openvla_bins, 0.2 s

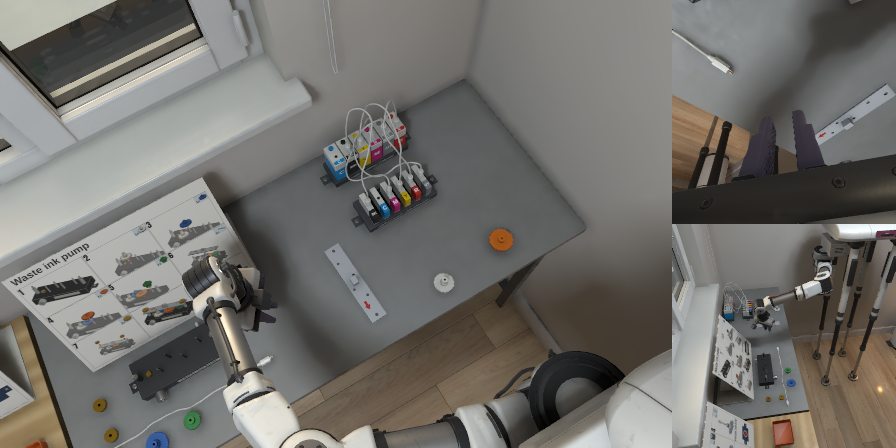R -133 177 1147, 37 37 85, 8 -93 37, 19. Base. Camera 1245, -8 -38 -92

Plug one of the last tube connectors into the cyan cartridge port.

118 147 132 127 132 100 44 128 128 128
